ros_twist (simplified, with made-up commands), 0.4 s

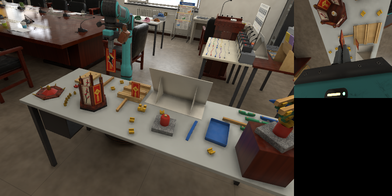R 557 -17 1169, 4 -3 -100, -97 22 -5, 3. Camera 1557 223 1518, -83 0 -56, -5 100 7

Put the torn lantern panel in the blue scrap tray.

twist: {linear: {x: 0.076, y: 0.229, z: 0.003}, angular: {x: -0.08, y: -0.19, z: -0.06}}
gripper: {position: 0.000}
